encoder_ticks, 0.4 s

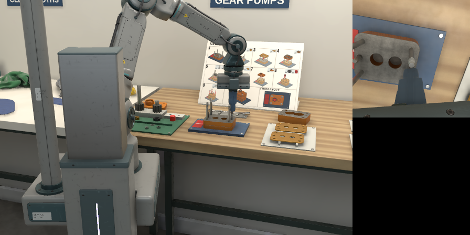R joints 11 30 -58 107 29 59 -79, 321 -383 78, 0 0 -100, -4 -100 0, 0. Torso joints 446. Camera -1068 -212 492, 95 2 -31, 2 -100 -1
2172,2384,1384,3270,2379,2724,1151,0,446

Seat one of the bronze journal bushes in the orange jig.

2125,2354,1341,3250,2349,2770,1181,32,445
